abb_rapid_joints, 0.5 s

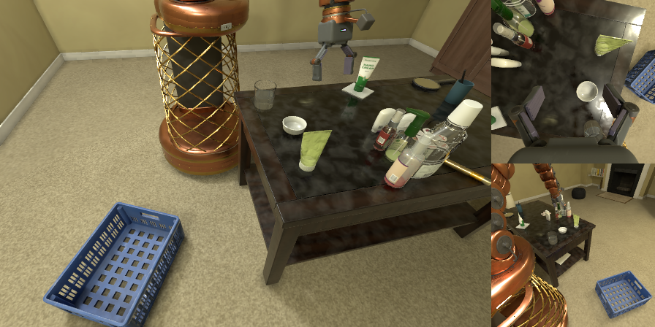R joints -32 17 0 20 -14 10 29, 643 329 757, 34 8 -94, 22 -98 0, 96. Torso joints 498. Camera 1175 -46 1034, -67 18 -72, 22 97 4
MoveAbsJ [-32.2,17.3,0.4,19.8,-13.6,10.1,29.3], vmax, fine, tool0;
g_MoveTo 95.7;
Set_torso [497.7];

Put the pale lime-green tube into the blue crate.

MoveAbsJ [-24.6,20.3,0.4,16.6,-15.3,11.4,34.1], vmax, fine, tool0;
